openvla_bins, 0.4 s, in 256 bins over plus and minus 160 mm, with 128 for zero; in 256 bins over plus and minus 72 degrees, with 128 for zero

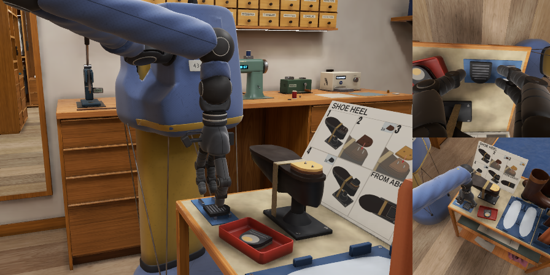R 18 139 973, -1 97 25, -32 -24 92, 65, tips 0 -45 176, 15 43 178, -15 43 178. Camera 416, 0 -98 -22

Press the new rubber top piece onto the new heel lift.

128 152 133 128 128 128 112 128 128 128 128 129 128 128 128 128
